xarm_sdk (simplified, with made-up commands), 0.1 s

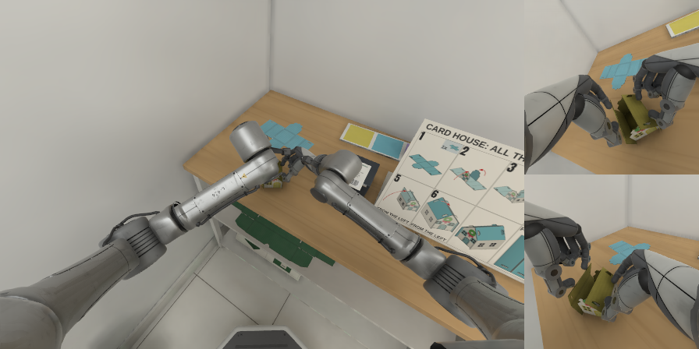R 639 -79 851, 3 64 -77, 100 -5 0, 18, tips 16 27 122, 18 75 124, 7 47 80, -11 44 71. L 643 -15 882, 0 -6 -100, -100 5 0, 17, tips 16 -27 122, 17 -74 124, 7 -47 80, -11 -43 72. Base. Head -1 51. Camera 131 -3 1468, 62 -1 -78, -2 -100 0
right.set_servo_cartesian([638.9, -79.0, 851.4, -179.9, -40.0, 86.8])
right.set_gripper_position(146)
right.move_thumb(15.8, 26.7, 121.6)
right.move_index(17.5, 74.6, 123.9)
right.move_middle(6.8, 47.0, 80.0)
right.move_ring(-10.6, 43.7, 71.4)
left.set_servo_cartesian([642.9, -14.7, 882.1, -179.9, -3.2, -92.9])
left.set_gripper_position(139)
left.move_thumb(15.9, -27.4, 121.6)
left.move_index(17.3, -74.2, 123.8)
left.move_middle(6.8, -47.0, 80.5)
left.move_ring(-10.8, -43.5, 71.7)
base.move(0.0, 0.0, 0.0)
head.move(-1.1, 51.2)

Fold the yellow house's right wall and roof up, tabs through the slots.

right.set_servo_cartesian([638.9, -78.8, 851.1, -179.9, -39.9, 86.8])
right.move_thumb(15.9, 26.6, 121.6)
right.move_index(17.0, 74.4, 123.7)
right.move_middle(6.7, 46.3, 80.3)
right.move_ring(-10.5, 43.6, 70.7)
left.set_servo_cartesian([642.6, -23.9, 873.1, -179.9, -6.5, -92.9])
left.set_gripper_position(136)
left.move_thumb(15.9, -27.4, 122.6)
left.move_index(17.2, -73.2, 123.9)
left.move_middle(6.7, -47.7, 80.3)
left.move_ring(-11.6, -43.5, 71.2)
